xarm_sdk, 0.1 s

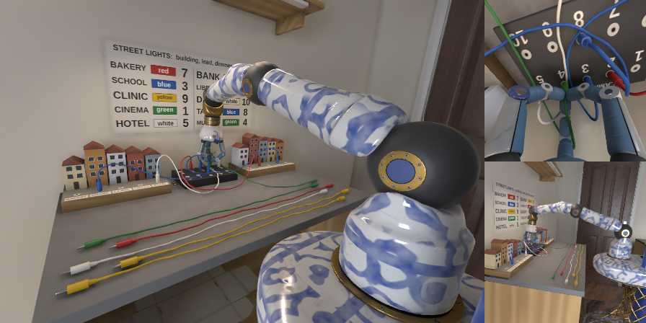R 732 -35 56, 13 -1 -99, 68 72 8, 3, tips 0 -10 131, 8 5 131, -7 4 132. Base. Camera -45 341 279, 80 -55 -25, -55 -83 4
arm.set_servo_cartesian([732.3, -34.9, 56.2, 175.5, 5.8, 136.2])
arm.set_gripper_position(16)
arm.move_thumb(0.0, -9.8, 131.2)
arm.move_index(8.0, 5.4, 131.5)
arm.move_middle(-7.3, 4.4, 132.0)
base.move(0.0, 0.0, 0.0)

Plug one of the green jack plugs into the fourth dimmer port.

arm.set_servo_cartesian([732.7, -34.4, 45.6, 175.7, 5.5, 136.2])
arm.set_gripper_position(43)
arm.move_thumb(0.0, 5.6, 120.5)
arm.move_index(-12.0, -7.3, 112.9)
arm.move_middle(13.6, -8.0, 112.3)
